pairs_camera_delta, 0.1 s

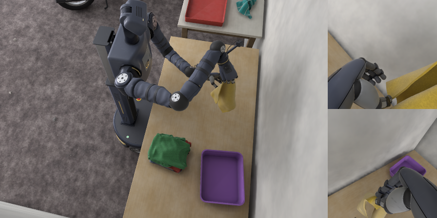R 365 -171 1375, 31 15 94, 37 89 -27, 0, tips 15 37 125, 21 50 125, 3 52 126, -13 47 122, -27 49 110. L 365 -140 1612, 57 79 -23, -82 52 -24, 36, tips 15 -21 124, 21 -73 126, 4 -73 125, -13 -73 122, -28 -75 109. Base. Camera 2382, -2 -45 -89

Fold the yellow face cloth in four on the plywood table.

R: position x=+0 y=+0 z=+0 thumb thumb_x=+5 thumb_y=+37 thumb_z=-20 index index_x=-2 index_y=-21 index_z=-10 middle middle_x=+1 middle_y=-11 middle_z=-6 ring ring_x=+0 ring_y=+1 ring_z=+0 little little_x=+0 little_y=+1 little_z=+0 | L: position x=+0 y=+0 z=+0 grip=+1 thumb thumb_x=+0 thumb_y=+0 thumb_z=+0 index index_x=+0 index_y=+0 index_z=-1 middle middle_x=+0 middle_y=+0 middle_z=+0 ring ring_x=+0 ring_y=+0 ring_z=+0 little little_x=+0 little_y=+0 little_z=+0 | base forward=+0 left=+0 turn_left=+0.0
